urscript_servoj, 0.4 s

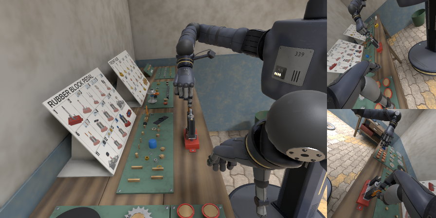R joints 110 63 -111 127 99 -41 -3, 428 -132 148, 2 8 -100, 44 90 8, 0, tips 15 38 124, 16 54 126, 7 45 63, -10 43 56, -22 42 51. L joints 52 48 -29 92 99 -102 -59, 496 265 140, 1 0 -100, 11 99 0, 96, tips 15 12 123, 21 -106 124, 4 -106 125, -13 -107 122, -28 -104 102. Torso joints 642. Base. Camera 708 494 447, -24 -87 -42, -95 30 -7
servoj([1.9236, 1.0955, -1.9393, 2.2127, 1.7239, -0.7088, -0.0610]) # right
rq_move(255) # right
set_thumb([0.015, 0.038, 0.124]) # right
set_index([0.016, 0.054, 0.126]) # right
set_middle([0.007, 0.045, 0.063]) # right
set_ring([-0.010, 0.043, 0.056]) # right
set_little([-0.022, 0.042, 0.051]) # right
servoj([0.9070, 0.8371, -0.5144, 1.6123, 1.7281, -1.7857, -1.0355]) # left
rq_move(0) # left
set_thumb([0.015, 0.012, 0.123]) # left
set_index([0.021, -0.106, 0.124]) # left
set_middle([0.004, -0.106, 0.125]) # left
set_ring([-0.013, -0.107, 0.122]) # left
set_little([-0.028, -0.104, 0.102]) # left
set_torso([0.642])
set_base([0.000, 0.000, 0.0000])

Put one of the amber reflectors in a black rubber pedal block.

servoj([1.9236, 1.0954, -1.9391, 2.2125, 1.7248, -0.7090, -0.0617]) # right
rq_move(239) # right
set_thumb([0.016, 0.032, 0.124]) # right
set_index([0.015, 0.061, 0.126]) # right
set_middle([0.007, 0.044, 0.066]) # right
set_ring([-0.010, 0.040, 0.060]) # right
set_little([-0.022, 0.041, 0.054]) # right
set_base([0.000, 0.000, -0.0001])
